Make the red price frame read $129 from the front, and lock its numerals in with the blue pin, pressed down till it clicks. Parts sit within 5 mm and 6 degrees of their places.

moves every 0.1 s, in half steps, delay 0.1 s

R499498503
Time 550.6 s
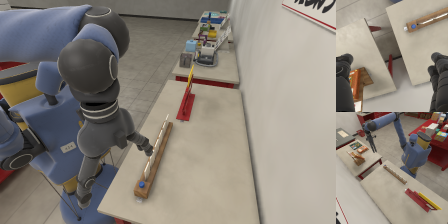C538 R472590311500600500563499578152t500408677i515590678m485590678e366527347

R500494504
R500484504e505488497
R500470504e503474494
R499458503e502462495
R499450503e509458509
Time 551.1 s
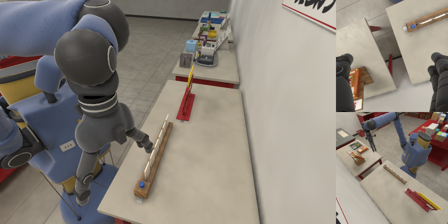C538 R472585311500600501563499578152t500408677i515590678m485590678e366521348

R500444504e515458515
R500448504e511460508
R499454503e506460499
R499456503e504460498
R499456503e504458498
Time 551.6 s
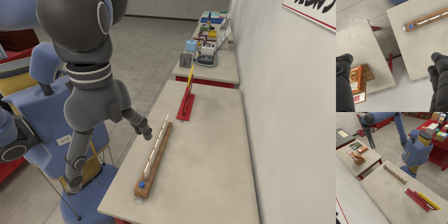C538 R472572311501600501563499578152t500408677i515590678m485590678e367510350

R500454504e505460497
R500454504e505460497
R500454504e505460497
R499456503e503460496
R499454503e505460497
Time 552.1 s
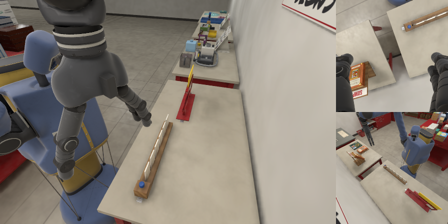C538 R472560311501600500563499578152t500408677i515590678m485590678e367498350

R498456505e504458498
R500462504e498460488
R500474504e493468474
R499488503e498484479
Re503500492
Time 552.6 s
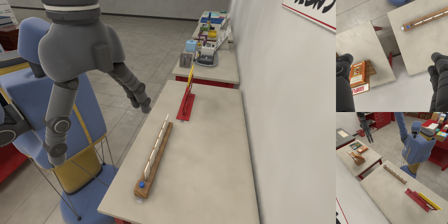C538 R472553311500600500563499578152t500408677i515590678m485590678e366489347

hold
hold
hold
B500500501
B500500507
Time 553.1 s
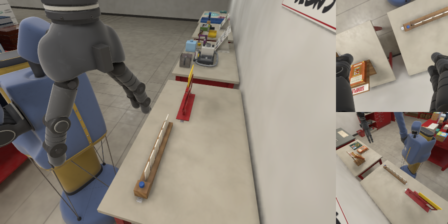C538 R472553311500600501563499578152t500408677i515590678m485590678e366489347

B500500520
B500500534
B500500547
B500500558
B500500566
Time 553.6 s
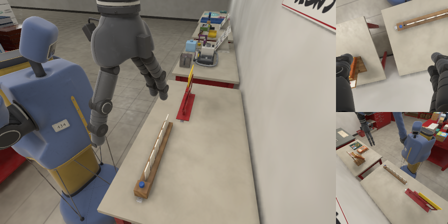C538 R488553329500600501551499586152t500408677i515590678m485590678e378489350

B500500572
B500500575
B500500575
B500500572
B500500566
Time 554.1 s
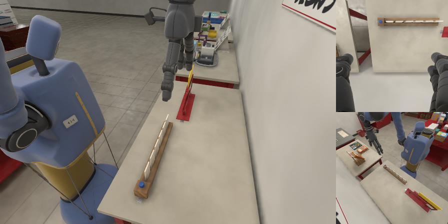C538 R511553370500600501527499596152t500408677i515590678m485590678e399489361

B500500557
B500500545
B500500532
B500500518
hold
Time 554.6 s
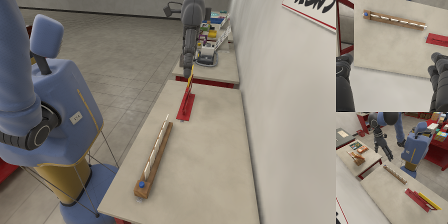C538 R519553394500600500512500599152t500408677i515590678m485590678e409489369

hold
hold
hold
hold
R493520508501492497500t500508500i500492500m500492500e499504442
R486540512503484494500t500512500i500488500m500488500e498508391
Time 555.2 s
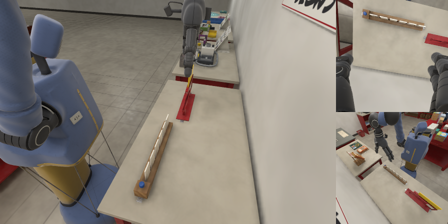C538 R519553395500600501511499599152t500408677i515590678m485590678e409489365

R480556510507476492500t500511500i500489500m500489500e494518363
R479568516508470489500t500509499i500490499m500490499e502528357
R477580525509466486500t500507500i500489500m500489500e515542350
R476582528511466486500t500506500i500489500m500489500e534560347
R474584525511466487500t500506500i500488500m500488500e535566363
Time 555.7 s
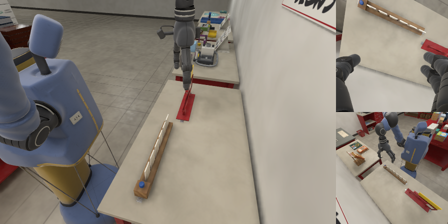C538 R514571399508600506486495599123t500425677i515570678m485570678e411497330

R474582520510466488500t500507500i500489500m500489500e534568379
R473582523510464488500t500507500i500489500m500489500
R473582523510464488500t500508500i500488500m500488500
R473584523510464488500t500509500i500488500m500488500
R475584522511466487500t500509500i500488500m500488500e518556425
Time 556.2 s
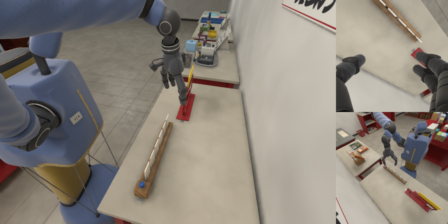C538 R508594404514598517455491589094t500436677i515553678m485553678e418512306

R475586522511466487500t500509500i500488500m500488500e517556433
R474584520510466488500t500509500i500488500m500488500e518556439
R474584520510464488500t500509500i500488500m500488500e521556444
R477584521511464490500t500511500i500488500m500488500e523556448
R477584521510466488500t500512500i500487500m500487500e523558452
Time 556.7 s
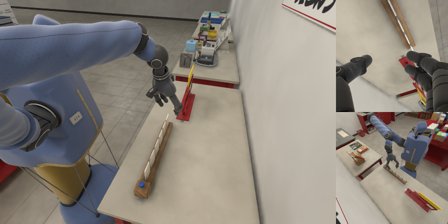C538 R503617409517594529429491570062t500450677i515535678m485535678e423525292

R477586521510466488500t500512500i500494500m500494500e524560456
R474584520510464488500t500513500i500494500m500494500e526558459
R474584520510464488500t500513500i500496500m500496500e528558463
R476584519510466488500i500499500m500499500e530560466
R478580518508468489500t500507498i500493498m500493498
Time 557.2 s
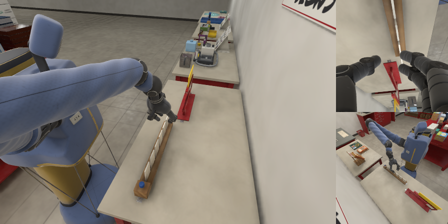C538 R497640414515590542410496543031t500470677i515524678m485524678e431538284

R481566516506474490500t500505500i500499500m500499500
R486548512505480493500t500506498i500496499m500496499
R490528507504488495500t500511497i500493498m500493498
Rt500500501i500502500m500502500
Rt500497502i500504501m500504501
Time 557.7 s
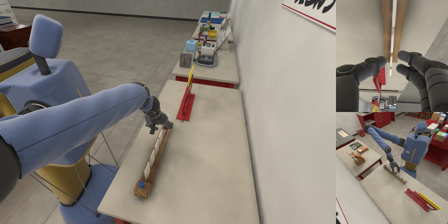C538 R494654417513586549403500526014t500481674i515517677m485517677e436547281

Rt500495502
hold
hold
R497498504
hold
R498496505
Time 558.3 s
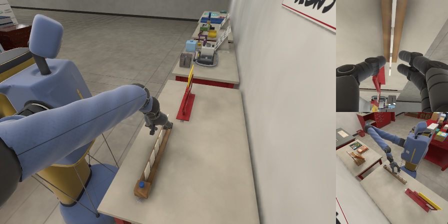C538 R493654417513586549403500526024t500476677i515522678m485522678e436547281

hold
hold
R498502501t500501500i500499500m500499500
R498514492t500503499e499508494
R501530484498500501500t500509497i500494498m500494498
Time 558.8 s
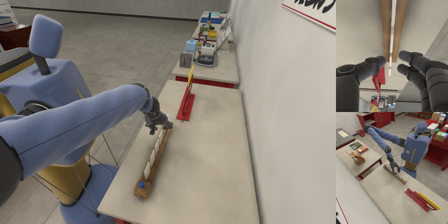C538 R494655417513586548403500526022t500477677i515522678m485522678e436547281

R498544483t500502500i500499500m500499500
R497554486t500507498i500494499m500494499
R495554491t500500501i500499501m500499501e514532488
R496550497t500502501i500497501m500497501e516528492
R496538502t500501502i500497501m500497501e514522497
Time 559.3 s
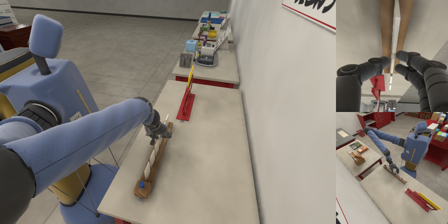C538 R494669413513587548403500526012t500483676i515517678m485517678e440554279

R496528502t500503501i500496500m500496500
R498512501t500504500i500495500m500495500
Rt500505500i500495500m500495500
Rt500505500i500495500m500495500
R497498504t500505498i500496498m500496498
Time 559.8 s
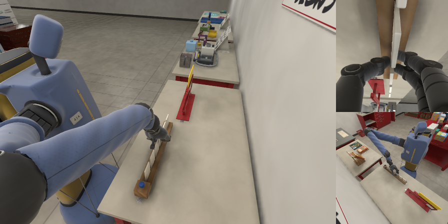C538 R493673413513587548403500526003t500487677i515512679m485512679e441556279

Rt500515492i500489494m500489494
Rt500523487i500482491m500482491
R499484503t500525486i500480491m500480491
R498458501i500480491m500480491
R502432504e469472493
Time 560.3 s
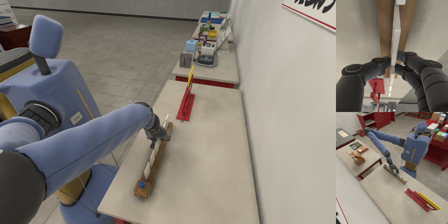C538 R493669413513587548403500526000t500489676i515512678m485512678e440554279

R505416506e466462500
R523416518e481464512
R548430532e507470530
R565448552e535476550
R566466571500498500500e554480565
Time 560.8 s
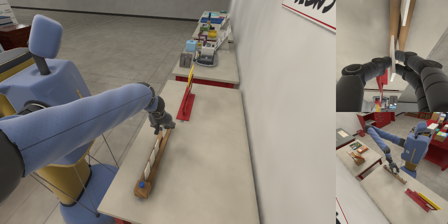C538 R502650419512587548403500526000t500489676i515512678m485512678e439544286

R560480586e563486573
R551492595e566492579
R545498600e566498583
R545500600e564500584
R545500600e559502584
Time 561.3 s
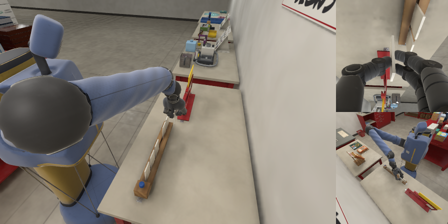C538 R517649444511587548403499525000t500489676i515512678m485512678e456541309

R545500600e558506585
R543502597e552510583
R540500590e544510576
R531500572e536512560
R520498552e525510543
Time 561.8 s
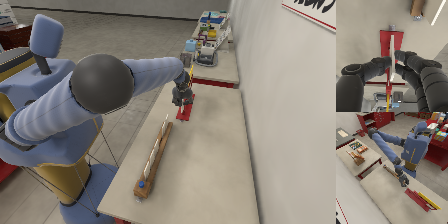C538 R528649468511587548403499525000t500489676i515512678m485512678e469542332

R511498530
R505498513
hold
hold
hold
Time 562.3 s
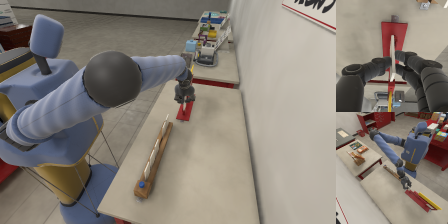C538 R530649472512587548403500525000t500489676i515512678m485512678e470542335

R499502512503498501500
R499504521505496504500
R501508524505496506500
R503506523505498504500
R501508520
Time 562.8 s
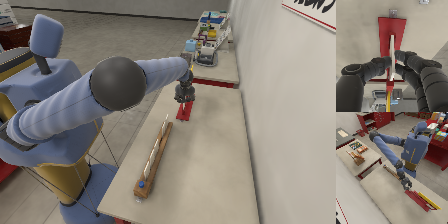C538 R530651476508585551403496523000t500489676i515512678m485512678e473546336

R500510518
R500510518
R502510517
R502510517
R503510514
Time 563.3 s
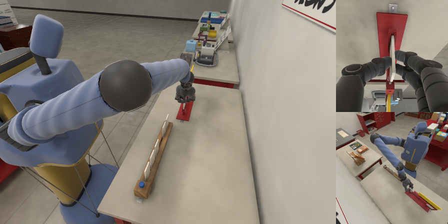C538 R531653480508585552403495523000t500490675i515512678m485512678e476548340

R501510511
hold
Rt500522488i500479490
hold
R498506505e502500508
R501506515e505500518
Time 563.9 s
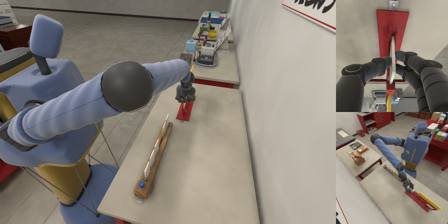C538 R532654481508585552403495523000t500490675i515512678m485511677e476549341

R503506528e510504528
R507506544e517508541
R512504554e518508552
R514504562e519510558
R513504561t500517492i500484493m500484494e517512559
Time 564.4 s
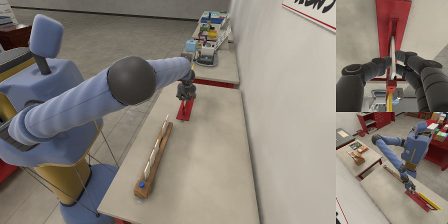C538 R534654490508585552403495522000t500490675i515512678m485511677e479549351

R511504551t500506498i500494498m500494498e514510549
R506504537t500499500i500501500m500501500
R503504523t500498500i500502500m500502500
Rt500497500i500503500m500503500
Rt500496500i500504500m500504500
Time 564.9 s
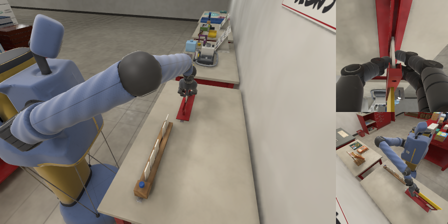C538 R536654500508585552403495523005t500487676i515514678m485514678e481550359

Rt500494500i500504500m500505500
Rm500503500
hold
R497498504
hold
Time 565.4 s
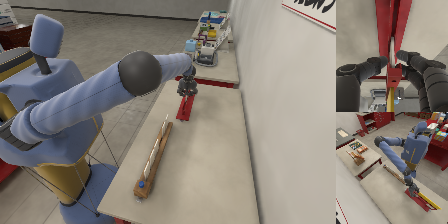C538 R536654500508585552403495523015t500481676i515518678m485518678e481550359

Rt500499501
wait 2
R490498476t500496500i500504500m500504500
R481496447499500498500
R475494416498502496500m500504500e478486428
R470494403496502497500e469480419
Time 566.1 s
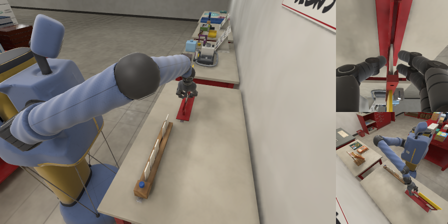C538 R533654489510585551403497523023t500476677i515522678m485522678e478548349

R463490398496502497500e464480413
R458486398e459482408
R455488400496502500500e456484410
R453490400496502500500e452488412
R451496401e450496409
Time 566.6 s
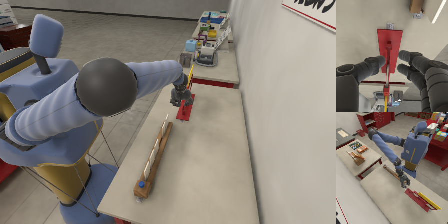C538 R523652461513586549403500526024t500476677i515522678m485523678e466542324

R449500402e449502407
R449502402e448506408
R451504401e445508407
R449504402e441512407
R449504402e434516408
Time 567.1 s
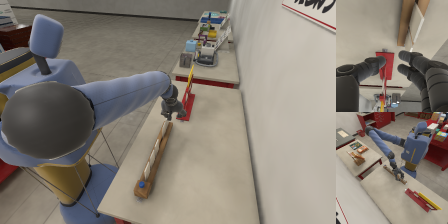C538 R510652434513586549403500526024t500476677i515522678m485523678e451543298

R448504401e430520408
R450504400e424522411
R451504401e421526413
R450504404e417530414
R449504402e411534415
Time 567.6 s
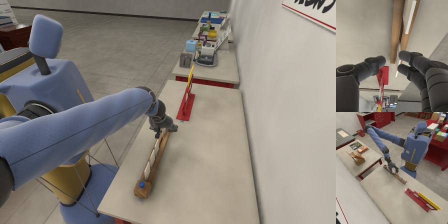C538 R497654407513586549403500526024t500476677i515522678m485523678e430550274

R451504401e408538419
R455504409e416558420
R461502421e427568425
R470504439e445558445
R479500459e461532468
